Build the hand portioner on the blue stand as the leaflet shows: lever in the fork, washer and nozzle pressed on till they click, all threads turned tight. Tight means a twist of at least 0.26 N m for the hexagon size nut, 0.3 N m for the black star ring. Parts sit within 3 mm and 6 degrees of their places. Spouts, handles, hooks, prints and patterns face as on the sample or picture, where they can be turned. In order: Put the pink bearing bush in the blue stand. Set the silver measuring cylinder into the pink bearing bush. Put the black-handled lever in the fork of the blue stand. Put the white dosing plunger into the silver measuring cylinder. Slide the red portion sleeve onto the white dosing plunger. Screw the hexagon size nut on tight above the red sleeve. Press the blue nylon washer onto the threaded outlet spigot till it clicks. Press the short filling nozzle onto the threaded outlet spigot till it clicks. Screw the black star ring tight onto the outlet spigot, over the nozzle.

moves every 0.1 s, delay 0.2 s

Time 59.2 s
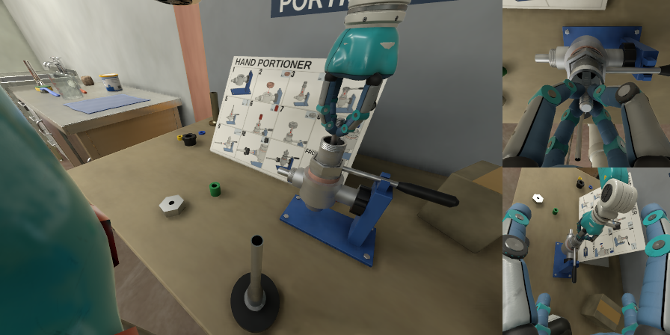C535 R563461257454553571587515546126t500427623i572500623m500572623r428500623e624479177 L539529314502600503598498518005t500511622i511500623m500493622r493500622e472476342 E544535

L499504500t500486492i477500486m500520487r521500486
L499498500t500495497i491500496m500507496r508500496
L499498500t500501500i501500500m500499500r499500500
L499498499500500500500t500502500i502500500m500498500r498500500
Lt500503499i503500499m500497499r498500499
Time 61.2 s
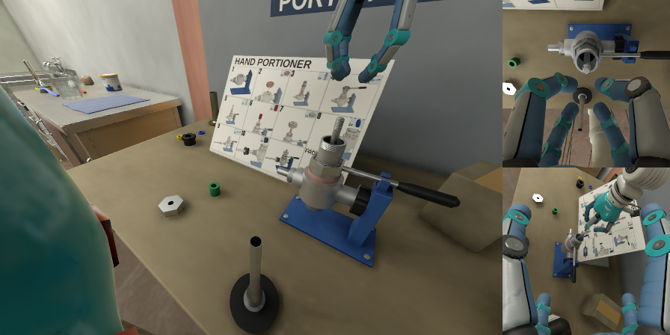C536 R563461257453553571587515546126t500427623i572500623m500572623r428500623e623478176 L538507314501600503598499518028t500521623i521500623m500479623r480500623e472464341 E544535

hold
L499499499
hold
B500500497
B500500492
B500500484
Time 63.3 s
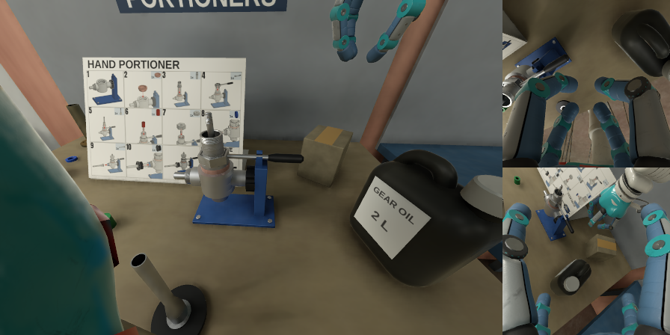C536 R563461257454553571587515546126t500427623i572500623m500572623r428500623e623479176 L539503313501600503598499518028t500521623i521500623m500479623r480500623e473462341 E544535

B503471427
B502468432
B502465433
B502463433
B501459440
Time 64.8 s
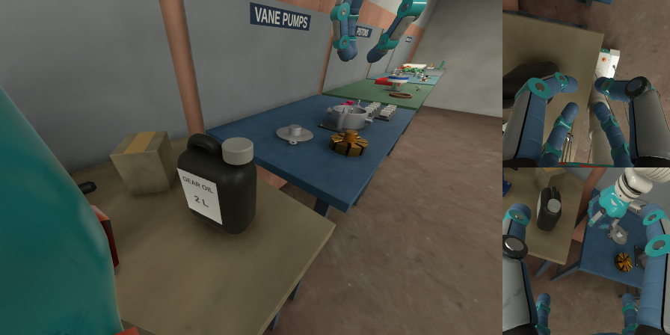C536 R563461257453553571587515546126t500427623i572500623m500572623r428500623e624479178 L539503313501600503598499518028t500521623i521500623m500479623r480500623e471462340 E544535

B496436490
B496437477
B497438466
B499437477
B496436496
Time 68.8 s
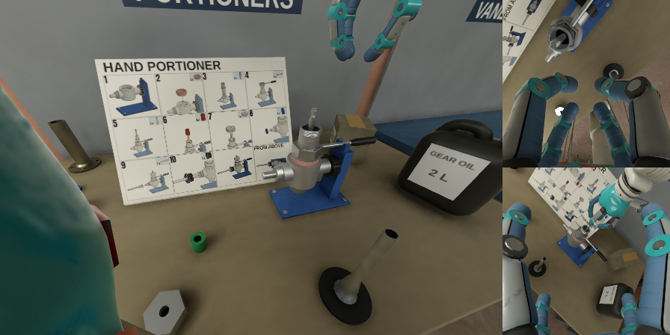C536 R563461257453553571587515546126t500427623i572500623m500572623r428500623e622479172 L538503314501600503598499518028t500521623i521500623m500479623r480500623e476462342 E544535

B497486569
L498500502 B498488563
B498490557
B499493549
B500495539
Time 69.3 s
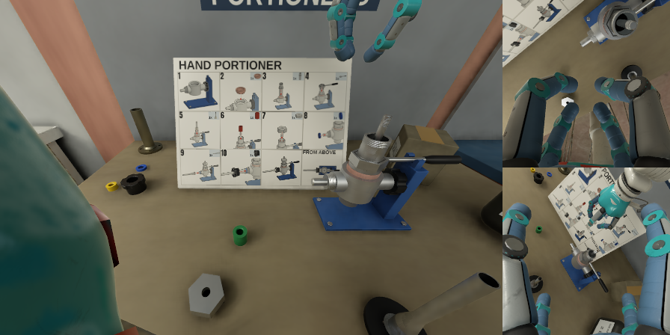C536 R563461257453553571587515546126t500427623i572500623m500572623r428500623e623478174 L538503314501600503598499518028t500521623i521500623m500479623r480500623e475462342 E544535

B500496534
L500499501 B500497526
R499499498 B501498515
L500498497
hold
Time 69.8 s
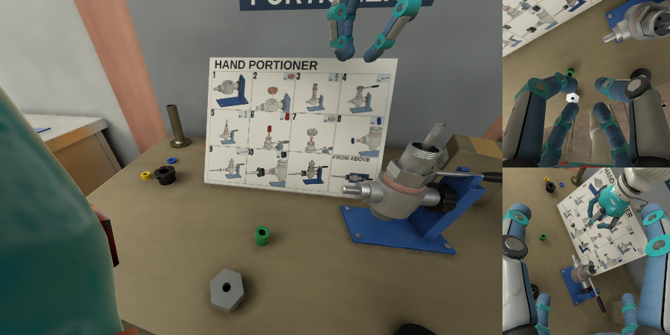C536 R563461257453553571587515546126t500427623i572500623m500572623r428500623e623478176 L538503314501600503598499518028t500521623i521500623m500479623r480500623e472462341 E544535

hold
hold
hold
hold
hold
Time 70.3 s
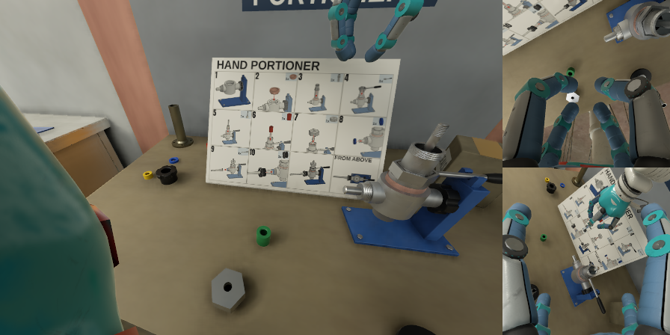C536 R563461257453553571587515546126t500427623i572500623m500572623r428500623e623478176 L538503314501600503598499518028t500521623i521500623m500479623r480500623e472462341 E544535

hold
E496502
E479511
E456524
E442532
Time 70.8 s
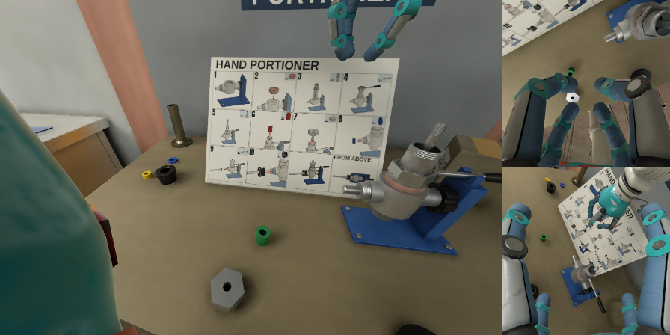C536 R563461258453553570587515547126t500427623i572500623m500572623r428500623e624478178 L537503314501600503598499519028t500521623i521500623m500479623r480500623e471462341 E544535

E449528
hold
hold
hold
hold
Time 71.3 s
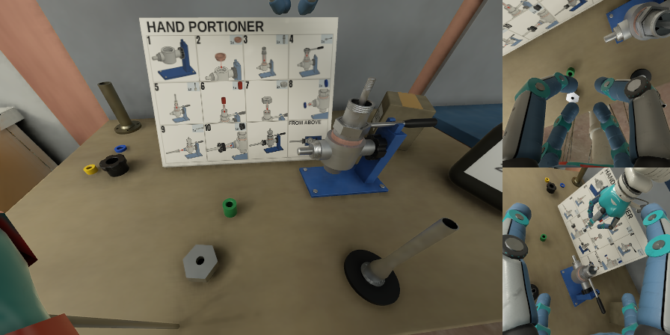C543 R553458272438553557574515566126t500427623i572500623m500572623r428500623e632475208 L515500320500600503591499542028t500521623i521500623m500479623r480500623e445459331 E530543

hold
hold
hold
L489503504500499499500t500509500i509500500m500491500r491500500
L476508509501498498500t500512500i512500500m500488500r488500500
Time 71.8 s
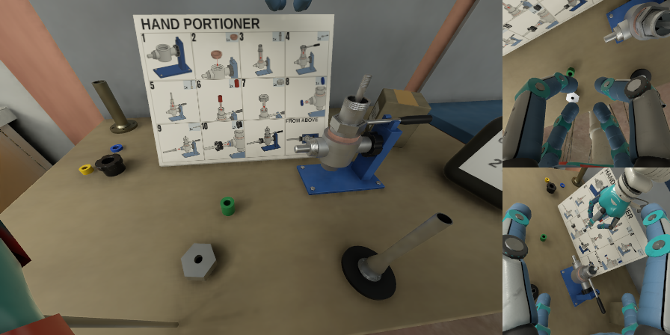C544 R553458272437553557573515567126t500427623i572500623m500572623r428500623e632475209 L515499321500600503591499542028t500521623i521500623m500479623r480500623e444459331 E530543

L463510512501497496500
L456510513502496495500r493500500
L451509512502495495500
L449508511502495496500
L449507510503496496500
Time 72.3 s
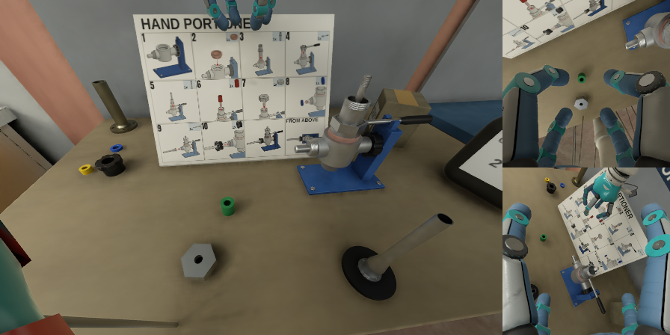C544 R553458272437553557573515567126t500427623i572500623m500572623r428500623e632475209 L498505327506600505588492547051t500532623i532500623m500468623r469500623e426461330 E530543

L448507510503496496500
L448507509502495496500
L449507509502495497500
L449508510502496498500
L449509510501496498500
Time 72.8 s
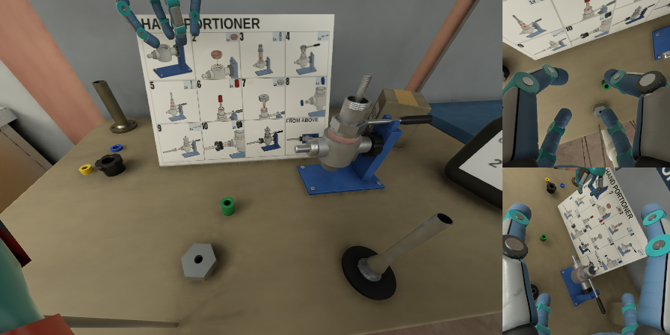C544 R553458272437553557573515567126t500427623i572500623m500572623r428500623e632475209 L470510333514598511582483555052t500533623i533500623m500468623r468500623e394459317 E530543

L450511511500496499500
L451513513500496499500
L452516515499496499500
L454518516498497500500
L456521518498498501500
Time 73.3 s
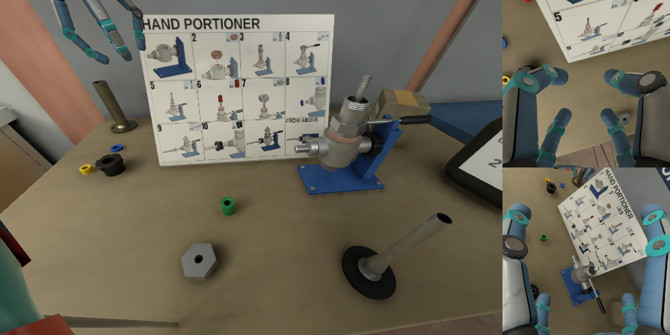C543 R553458272437553557573515567126t500427623i572500623m500572623r428500623e632475210 L442516340516598513577479560052t500533623i533500623m500468623r468500623e375449296 E530543

L460524521498499501500
L465528524497500500500
L471532526497500500500
L478535529497500500500
L486536531496500500500
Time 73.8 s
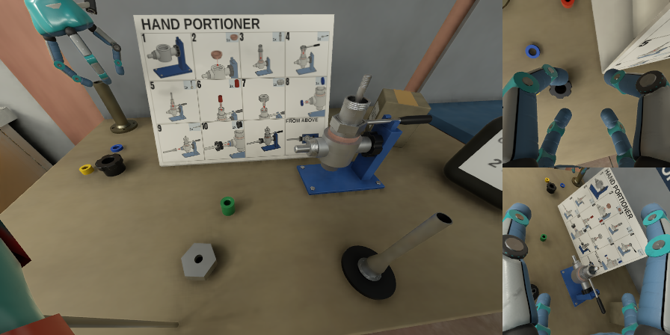C543 R553458272437553557573515567126t500427623i572500623m500572623r428500623e632475210 L420530352515598509575483563052t500533623i533500623m500468623r468500623e373448293 E530543

L494537532496500500500e516535530
L502537534497500500500e521536530
L509535534498500500500e526537530
L512534532498500500500
L513526527499500500500
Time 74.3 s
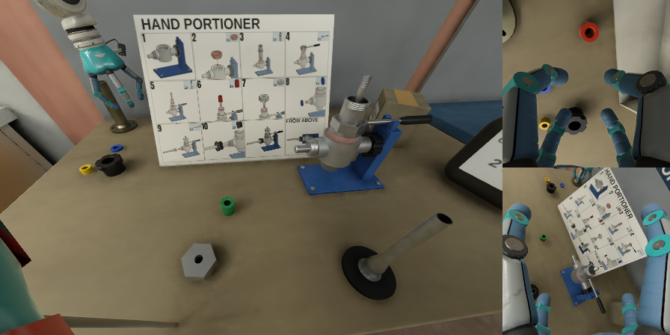C544 R553458272437553557573515567126t500427623i572500623m500572623r428500623e632475209 L416551370516599501575487564052t500533623i533500623m500468623r468500623e380466307 E530543

L511519520
L506509510
hold
hold
hold
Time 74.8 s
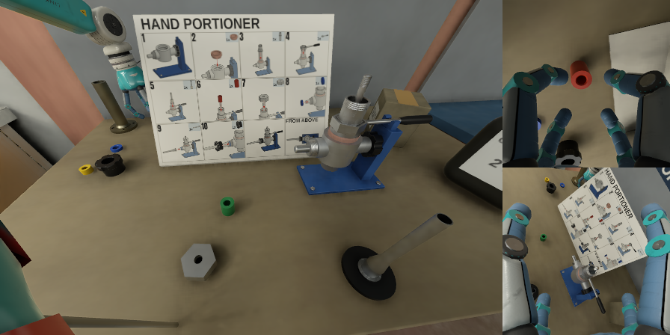C544 R553458272437553557573515567126t500427623i572500623m500572623r428500623e632475209 L422563381516599499575488564052t500533623i533500623m500468623r468500623e394481318 E530543

L500504498499499499500t500496500i496500500m500505500r504500500
L500510498i495500500r505500500
L500519498t500496500m500505500
L500525499t500496500i495500500m500505500r505500500
L500520499t500496500i495500500m500505500r505500500
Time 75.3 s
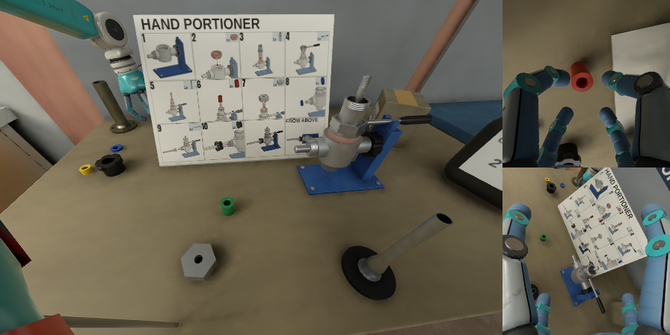C544 R553458272437553557573515567126t500427623i572500623m500572623r428500623e632475209 L422566381517599499575488565045t500529623i530500623m500471623r471500623e394482318 E530543

L499511499t500496500m500505500r505500500
L499504499t500496500i495500500m500505500r505500500
Lt500496500i495500500m500505500r505500500
Lt500496500m500506500r505500500
Lt500496500i495500500m500506500r505500500
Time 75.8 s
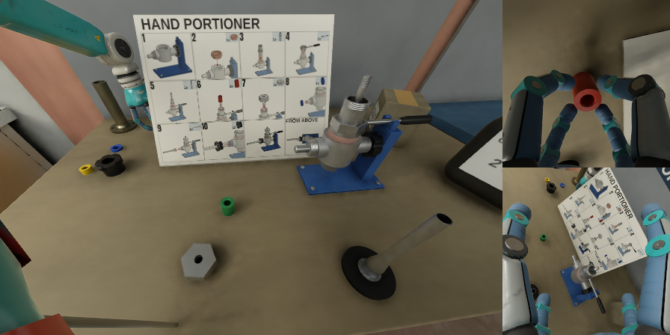C544 R553458272437553557573515567126t500427623i572500623m500572623r428500623e632475209 L422574381517599499575488565033t500524623i524500623m500477623r477500623e397488318 E530543

Lt500496500i495500500m500506500r505500500
Lt500496500i495500500m500506500r505500500
Lt500501500i499500500m500502499r501500500
Lt500496498i493500497m500508496r507500497
Lt500491496i487500494m500514493r513500493
Lt500488494i483500491m500517490r517500490
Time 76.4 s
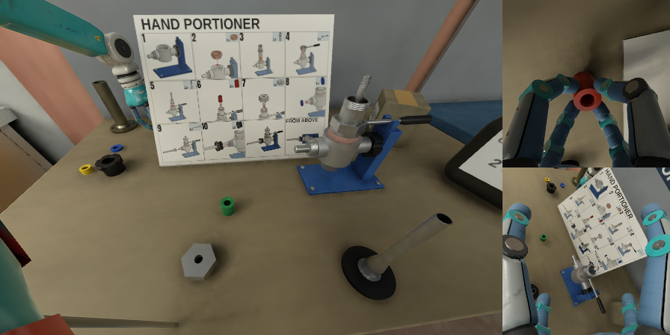C544 R553458272437553557573515567126t500427623i572500623m500572623r428500623e632475209 L422574381517599499575488565023t500520623i519500624m500483624r482500624e397488318 E530543

L500498499t500489495m500516491r516500491
L499492496r515500492
L496486492
L492481485
L490478476
